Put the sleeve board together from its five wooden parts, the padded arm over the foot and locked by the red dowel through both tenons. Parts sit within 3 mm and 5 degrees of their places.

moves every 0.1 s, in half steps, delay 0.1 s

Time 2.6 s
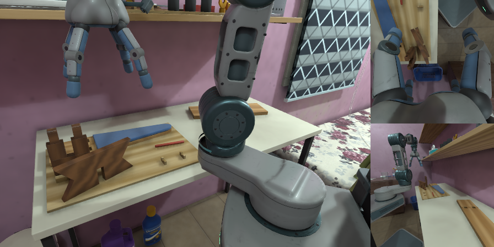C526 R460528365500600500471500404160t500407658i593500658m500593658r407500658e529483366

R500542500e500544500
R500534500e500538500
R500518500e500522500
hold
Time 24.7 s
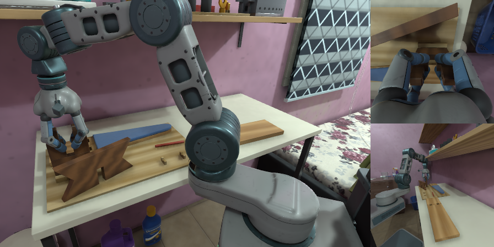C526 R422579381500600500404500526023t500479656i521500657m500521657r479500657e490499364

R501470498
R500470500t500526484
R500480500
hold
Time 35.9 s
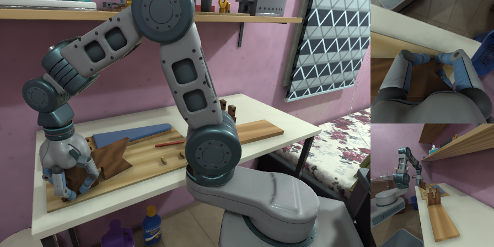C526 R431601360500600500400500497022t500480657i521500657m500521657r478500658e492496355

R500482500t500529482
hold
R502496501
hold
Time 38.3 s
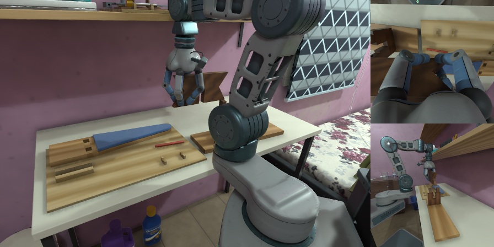C526 R503559420499600500404499527022t500480657i521500656m500521657r478500658e546494362

R583504569501512498500i461499471m498459468
R564506556503510499500i461499471m498459468
R538510536i461499471m498459468
R516510514i461499471m498459468
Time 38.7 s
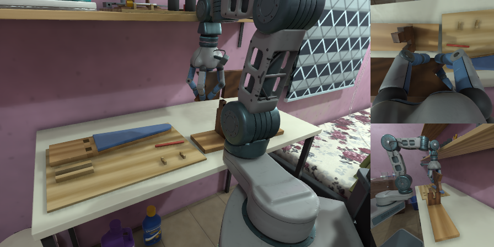C526 R521560435499600499406499535022t500480657i521500656m500521657r479500658e548493368

R505504504i461499471m498459468
Ri461499471m497459468r544499466
Rt499528482i461499471m497459468r544499466
R498500499t499528482i462499471m497459468r544499466
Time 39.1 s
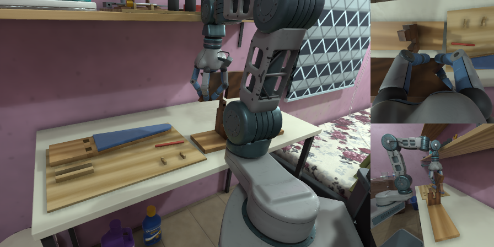C526 R523561437499600500406499535022t500480657i521500656m500521657r479500658e548493369

R498500499501500498500t499528482i462499471m497459468r544499466
R499502497t499528482i462499471m497459468r544499466
R500504496t499528482i462499471m497459468r544499466
R500506496t499528482i462499471m497459468r544499466
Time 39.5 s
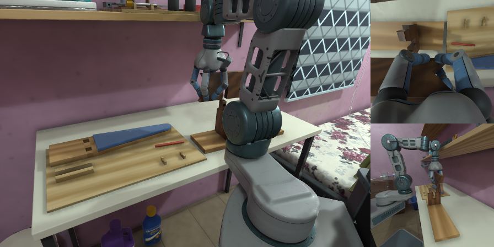C526 R523562437500600500406500535022t500480657i521500656m500521657r479500658e548493369

R502510494i462499471m497459468r544499466
R503516493501500498500t499528483i462499472m497459469r544499467
R503524491t499528483i462499472m497459469r544499467
R504532489503500497500t499528483i462499472m497459469r544499467
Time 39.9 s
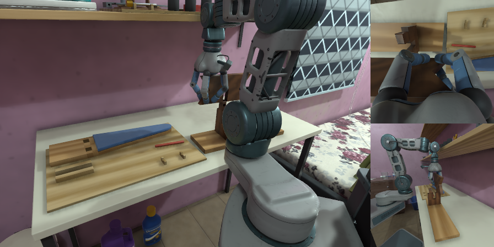C526 R523564436500600500406500535022t500480657i521500656m500521657r479500658e548493368

R505538487t499528483i462499472m497459468r544499466
R506540485t499528483i462499472m497459468r544499466
R506542485501502498500t499528483i462499472m497459468r544499466
R506542485501502496500t499528483i462499472m497459468r544499466
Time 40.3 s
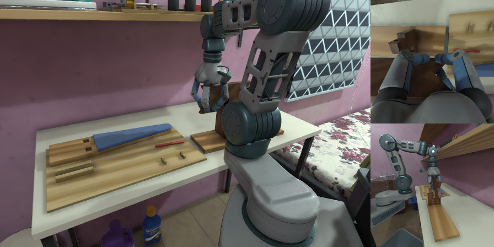C526 R524572433501600502406501535022t500480657i521500656m500521657r479500658e549493366

R505538487t499528483i462499472m497459468r544499466
R503532491t499528483i462499472m497459468r544499466
R502526494t499528483i462499472m497459468r544499466
R501520496t499528483i462499472m497459468r544499466
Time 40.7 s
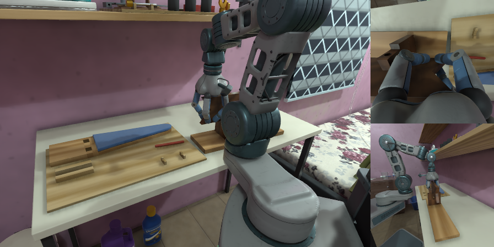C526 R525581430503600502407502536022t500480657i521500656m500521657r479500658e549493365

R501512498t499528483i462499472m497459468r544499466
Rt499528483i462499472m497459468r544499466
Rt499528483i462499472m497459468r544499466
Rt499528483i462499472m497459468r544499466
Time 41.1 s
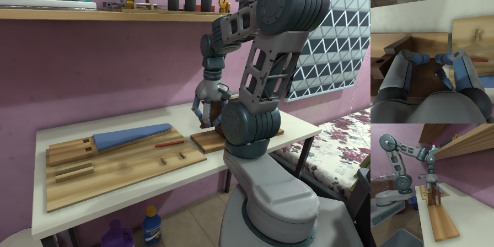C526 R525584430503600502407502536022t500480657i521500656m500521657r479500658e549493366

Rt499528483i462499472m497459468r544499466
R500500500t499528483i462499472m497459468r544499466
R500504500t499528483i462499473m497459468r544499466
R502506501t499528483i463499473m497459468r544499466
R502506501t499528483i463499473m496459468r544499466
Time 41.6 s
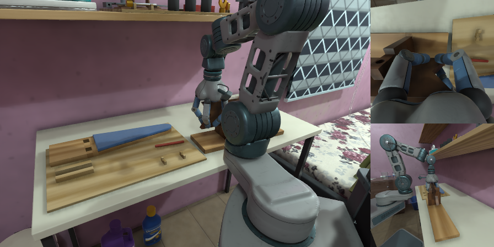C526 R525585430503600502407502536022t500480657i521500656m500521657r479500658e549493366

R500506500t499528483i463499473m496459468r544499466
R500508500t499528483i463499473m496459468r544499466
R500506500t499528483i463499473m496459468r544499466
R500502500t499528483i463499473m496459468r544499466
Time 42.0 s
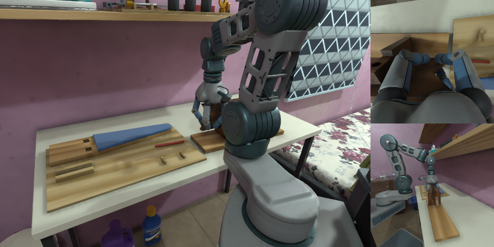C526 R525587430503600502407502536022t500480657i521500656m500521657r479500658e548493367

Rt499528483i463499473m496459468r544499466
Rt499528483i463499473m496459468r544499466
Rt499528483i463499473m496459468r544499466
R500508500t499528483i463499473m496459468r544499466
R500522500t499528483i463499473m496459468r544499466
R500534500t499528483i463499473m496459468r544499466
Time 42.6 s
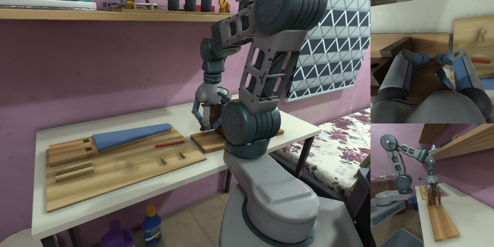C526 R525587430503600502407502536022t500480657i521500656m500521657r479500658e548493368

R500538500t499528483i463499473m496459468r544499466
R500538500t499528483i463499473m496459468r544499466
R500534500t499528483i463499473m496459468r544499466
R500524500t499528483i463499473m496459468r544499466
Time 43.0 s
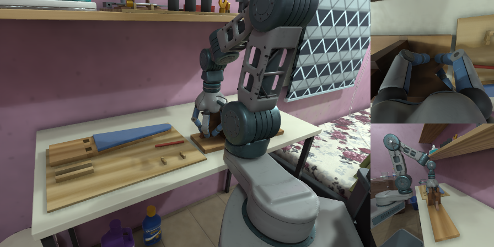C526 R526595430503600502407502536022t500480657i521500656m500521657r479500658e546492372

Rt499528484i463498474m496459468r544499466
Rt499528483i463498473m496459468r544499466
Rt499528483i463498473m496459468r544499466
Rt499528483i463498473m496459468r544499466
R498502499500498500500t499515493i480499489m497477487r525499486
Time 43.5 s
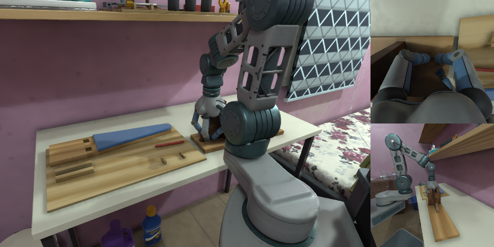C526 R526598430502600502407501536022t500479657i521500656m500521657r479500657e546492374

Rt500500501i500500501m500499500r501500500
Rt500498500i502500500m500502500r498500500
R498500499t500496500i504500500m500504500r496500500
R500500500t500493499i507500499m500507499r492500499
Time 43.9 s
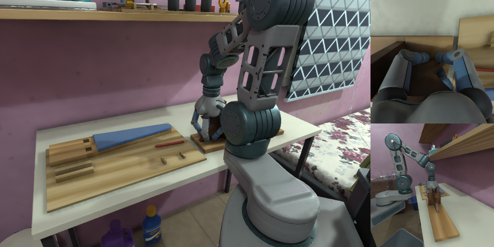C526 R525598430502600502407501535028t500477658i524500657m500524657r476500658e546492373

R500498500t500492500i508500500m500507500r492500499
R498482499r495500499
R496454499t500498500i502500501m500502501r499500500
R493430495t500501500
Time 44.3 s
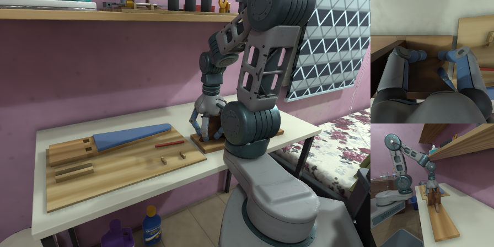C526 R525595430502600502406501535043t500468658i532500657m500531657r469500657e546492373

R486418493t500501500i499500500
R479412492i499500500
R478410492
R480414490
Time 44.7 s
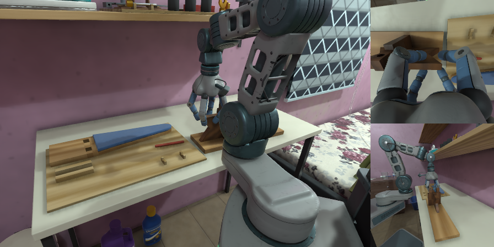C526 R522578429502600503406501535042t500469657i531500657m500531658r469500657e549494364

R482424491
R486446493
R493474497
hold
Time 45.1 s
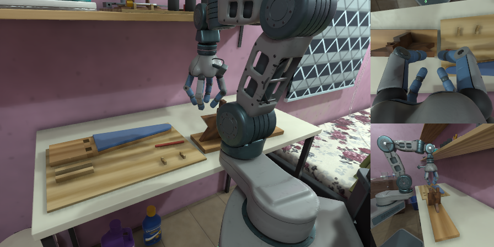C526 R518564427502600503406501535042t500469657i531500657m500531658r469500657e549494361

hold
hold
R483506494500508500500t500488500i512500500m500512500r488500500
R462516488500518500500t500476500i524500500m500523500r476500500
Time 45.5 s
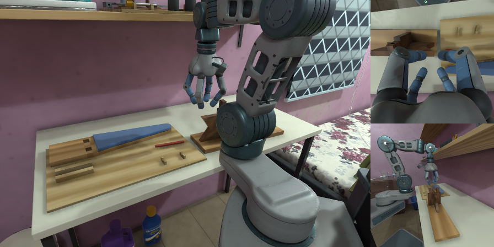C526 R517564427502600502407501537048t500466658i533500657m500533658r467500658e549494361

R432534481499534502500t500467500i533500500m500533500r467500500
R412546478499548504500t500465500i537500500m500537500r463500500
R400554476498560506500t500465499i539500499m500539499r462500499
R394558475497566507500t500467495i538500494m500539493r462500494
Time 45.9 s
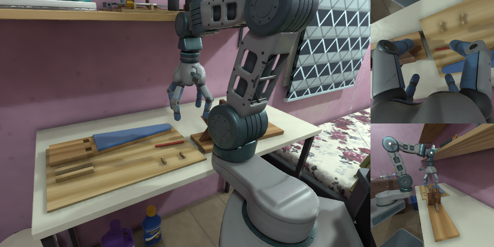C526 R503571423502600501421501561121t500428658i569500659m500569659r431500659e542493363

R393558479497568509500t500470490i532500490m500532489r468500490
R391556483498568512500m500520491
R388548490499568515500
R384540497501566513500
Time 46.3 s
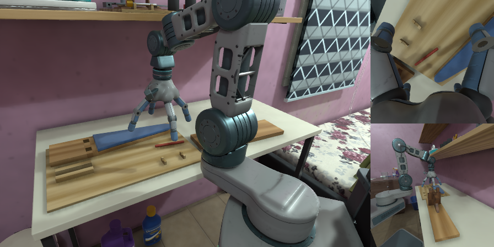C526 R480584418496600499460499592160t500394649i605500650m500605650r395500650e528492367

R379534504502560511500
R377528510504556512500
R377524514504552512500
R383522516505546510500
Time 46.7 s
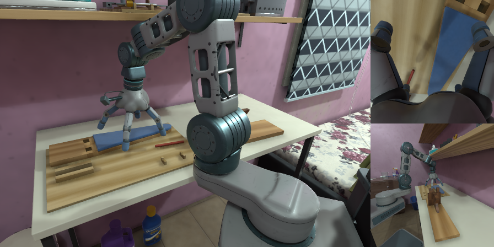C526 R454591419489599504504496600160t500393648i607500649m500607649r393500649e511493372

R405524514505536508500
R436524510504524506500
R467516507
hold
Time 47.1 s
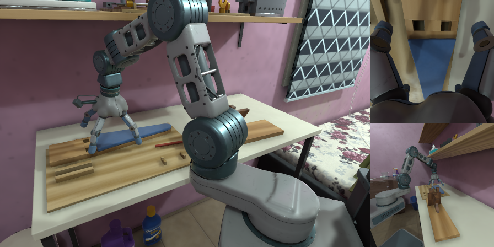C526 R437596422487599509528495596160t500393648i607500649m500607649r393500649e497498376

hold
hold
R499508502495500492500
R499518502488500481500
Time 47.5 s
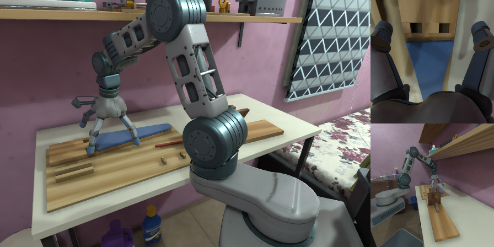C526 R436596422487599509527495596160t500393648i607500649m500607649r393500649e496499376

R497526501486500480500
R497524501489500485500
R500514500495500492500
R500506500
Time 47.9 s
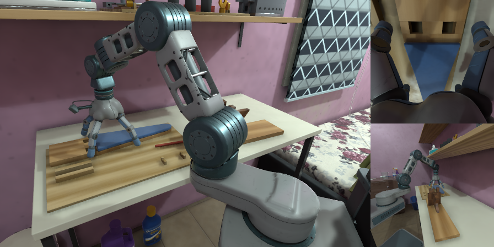C526 R436601422500600500527500596160t500393648i607500649m500607649r393500649e489504382

hold
hold
Rt500504504i495500504m500495504r505500504
Rt500511507i489500507m500488507r511500507
Rt500512507i489500507m500488507r512500507
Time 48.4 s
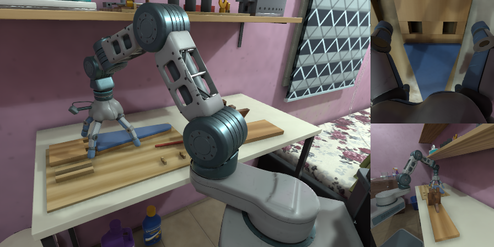C526 R436601422500600500527500596160t500395651i605500651m500605651r395500651e488505382

Rt500513505i488500505m500488505r512500505
Rt500511503i489500503m500490503r511500503
Rt500512502i490500502m500489502r511500502
Ri493500501m500486501r514500501
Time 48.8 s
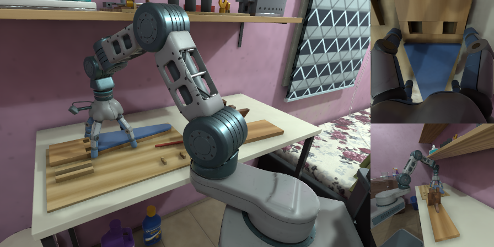C526 R436601422500600500527500596160t500410657i592500657m500592657r408500657e488505382

Rt500499500i500500501m500488500r512500500
Rm500489500r511500500
Ri499500501m500489499r511500499
Rm500489500r511500500
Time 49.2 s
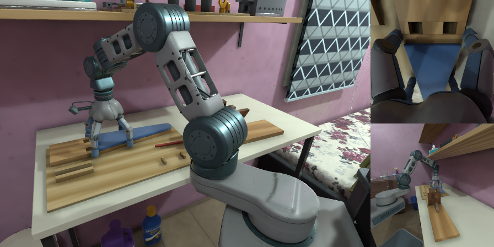C526 R436601422500600500527500596147t500410657i592500657m500577658r424500658e488505382

Rm500495500r511500500
Rt500509503i488500504m500491501r509500501
Rt500524505i465500507m500470499r529500499
Rt500537504i444500504m500449492r549500492
Rt500539503i439500501m500445489r555500489
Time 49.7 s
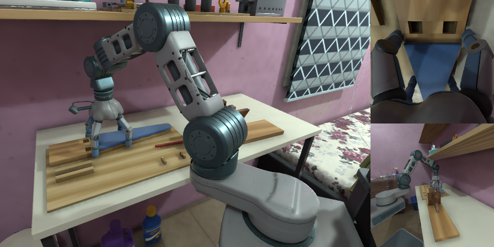C526 R436601422500600500527500596138t500414658i589500658m500571658r430500658e488505382

R500498500m500445489
R500490500
R500480500
R500480500
hold
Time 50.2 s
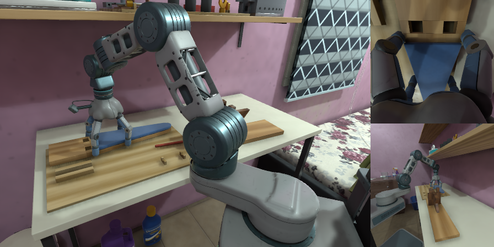C526 R436600422500600500527500596135t500415658i589500658m500570658r431500658e488504382

R500494500
hold
R503494497500502500500
R519490477500508500500
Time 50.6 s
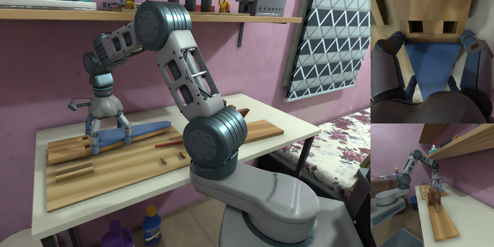C526 R436598422500600500527500596135t500415658i589500658m500570658r431500658e489504382

R540482455499514502500
R566468437499516502500i441501502r553501489
R585460427500518500500e581454436
R596454427498516499500t500536503i441501502r554501489
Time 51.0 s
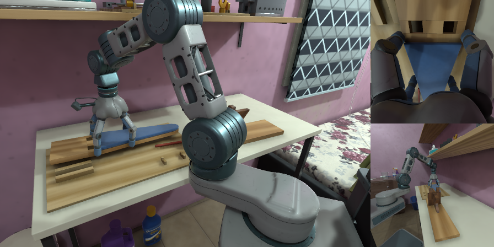C526 R444595414499600500535500594135t500415658i589500658m500570658r431500658e496498374

R604450434498510499500i441501502r554501489
R608446446499506497500i441501502m501446489r554501489
R609442453499502497500i441501502m501446489r553501489
R613442465499498497500i441502502m501445489r554501489
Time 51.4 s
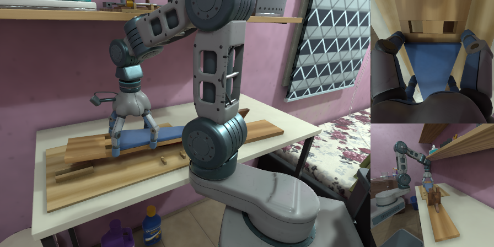C526 R466585400499600501543500590135t500415658i589500658m500570658r431500658e518492358

R615442477499496497500i441502502m501445489r554501489
R617442490499494497500i441502502m501445489r554502489
R618444504498494499500i441502502m501445489r553502489
R619448519498494499500i441502502m501445489r553502489
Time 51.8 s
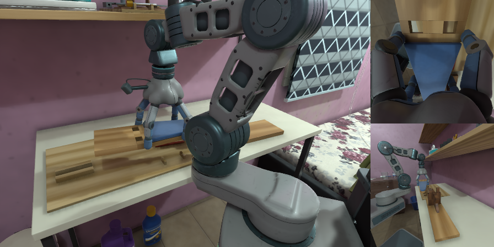C526 R493572395499600501540500592135t500415658i589500658m500570658r431500658e542500338

R618452531499494497500i441502502m501445489r554502489
R617458548499496497500i441502502m501445489r554502489e519516505
R612464561499496497500i441502502m501445489r554502489e517500528
R607470574i441502502m501445489r554502489
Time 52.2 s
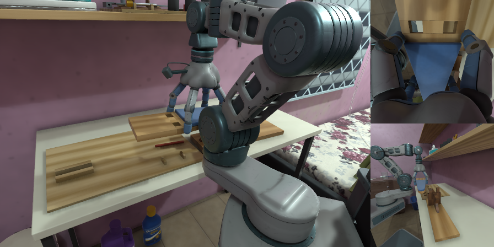C526 R515564401499600501536500593135t500415658i589500658m500570658r431500658e545504335

R600474580i441502502m501445489r554502489
R598478586i441503502m501445489r554502489
R596482591501500498500i441503502m501445489r554502489
R590488598i441503502m501445489r554502489
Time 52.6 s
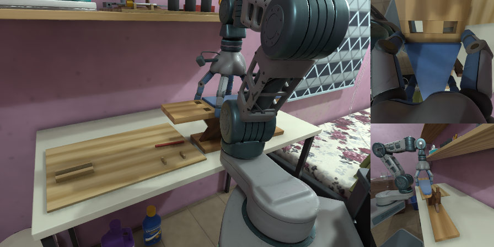C526 R539559420499600500535501594135t500415658i589500658m500570658r431500658e546498351

R584494600i441503502m501445489r554503489
R576500594i441503502m501445489r554503489
R564506581i441503502m501445489r554503489
R540514553i442503502m501445489r554503489
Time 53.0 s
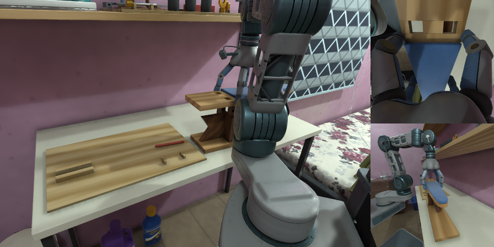C526 R554558438500600499535501594135t500415658i589500658m500570658r431500658e550493366

R518520526i442503502m501445489r554503489
R505512508i442503502m501445489r554503489
Ri442503502m501445489r554503489
Ri442504502m501445489r554503489
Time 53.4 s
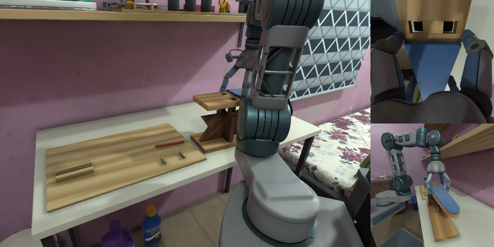C526 R559562445500600500535500594135t500415658i589500658m500570658r431500658e552492373

Ri442504502m502445489r554503489
R500498500i442504502m502445489r554503489
R499500502t500535503i442504502m502445489r554503489
R499502502500498500500i442504502m502445489r554503489
R500504500i442504502m502445489r554503489
